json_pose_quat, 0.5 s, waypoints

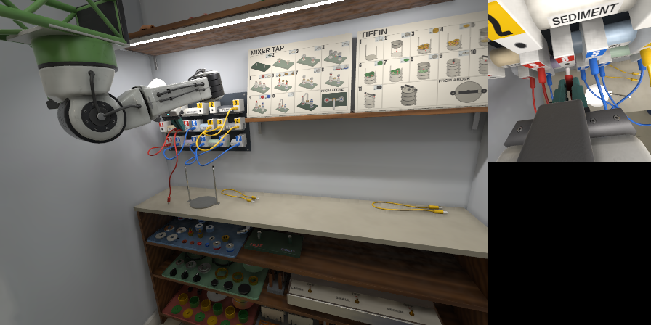R 930 214 379, 58 0 -81, 0 -100 0, 14. Base. Camera -27 -503 476, 90 36 -26, 35 -93 -7
{"arm": {"position": [0.930, 0.214, 0.379], "rotation": [0.001, -0.952, -0.002, -0.307], "gripper": 0.014}, "base": [0.000, 0.000, 0.000]}

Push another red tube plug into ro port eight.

{"arm": {"position": [0.947, 0.214, 0.381], "gripper": 0.000}}
